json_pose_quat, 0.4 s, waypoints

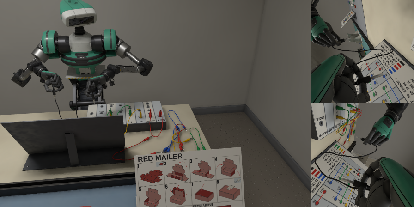R 592 -95 281, 89 8 -44, -8 100 2, 2, tips 17 34 106, 18 57 108, 6 45 63, -10 43 56, -22 42 50. L 597 104 241, 90 -9 -44, 9 100 -1, 1, tips 18 -34 106, 18 -57 108, 6 -45 63, -10 -42 56, -22 -42 51. Base. Camera 1956 281 924, -87 11 -48, 12 99 0
{"right": {"position": [0.592, -0.095, 0.281], "rotation": [0.527, -0.031, 0.849, 0.029], "gripper": 0.002, "thumb": [0.017, 0.034, 0.106], "index": [0.018, 0.057, 0.108], "middle": [0.006, 0.045, 0.063], "ring": [-0.010, 0.043, 0.056], "little": [-0.022, 0.042, 0.050]}, "left": {"position": [0.597, 0.104, 0.241], "rotation": [0.531, 0.038, 0.846, -0.027], "gripper": 0.001, "thumb": [0.018, -0.034, 0.106], "index": [0.018, -0.057, 0.108], "middle": [0.006, -0.045, 0.063], "ring": [-0.010, -0.042, 0.056], "little": [-0.022, -0.042, 0.051]}, "base": [0.000, 0.000, 0.000]}

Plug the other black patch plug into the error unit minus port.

{"right": {"position": [0.593, -0.093, 0.256], "rotation": [0.527, -0.034, 0.848, 0.030], "gripper": 0.000, "thumb": [0.018, 0.041, 0.103], "index": [0.020, 0.051, 0.104], "ring": [-0.010, 0.043, 0.055]}, "left": {"position": [0.597, 0.102, 0.257], "rotation": [0.530, 0.035, 0.847, -0.023], "gripper": 0.000, "thumb": [0.019, -0.046, 0.099], "index": [0.021, -0.043, 0.100], "ring": [-0.011, -0.043, 0.056]}}
